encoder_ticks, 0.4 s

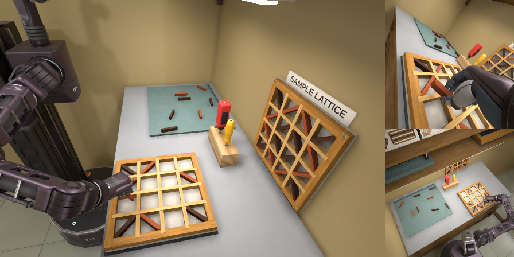R joints 120 106 -126 77 136 -70 -80, 331 -494 78, 14 21 -97, 72 65 24, 8, tips 12 29 105, 20 50 105, 5 49 106, -9 35 48, -18 35 44. Torso joints 634. Base. Camera 440 -889 614, 19 77 -61, 98 -21 5
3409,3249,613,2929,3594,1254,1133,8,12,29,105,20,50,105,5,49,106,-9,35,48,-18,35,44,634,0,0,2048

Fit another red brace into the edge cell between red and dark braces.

3425,3208,525,2836,3664,1236,1030,0,13,37,102,19,46,104,5,46,104,-9,35,48,-18,34,44,634,0,0,2048
